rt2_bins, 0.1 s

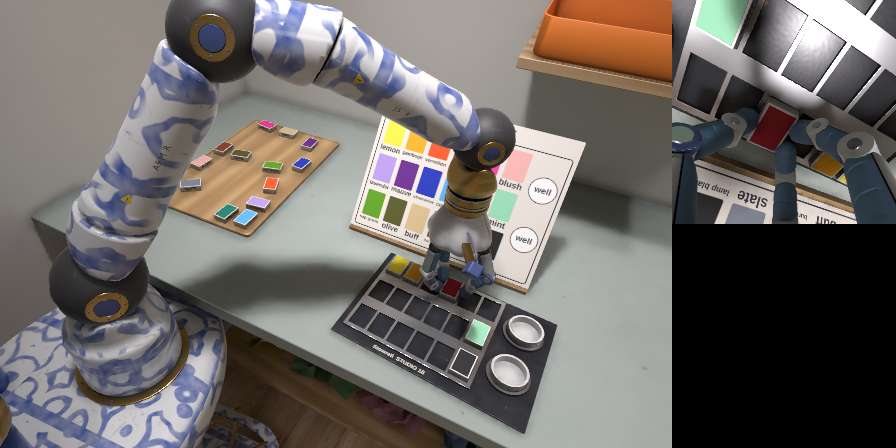R 321 -406 25, 0 -1 -100, 18 98 -1, 22, tips 0 -31 147, 10 8 147, -11 8 147. Base. Camera -199 -407 540, 72 26 -64, 37 -93 4

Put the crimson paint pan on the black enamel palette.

0 128 128 128 128 128 128 208 128 128 128 128 128 128 128 127 128 128 128 128
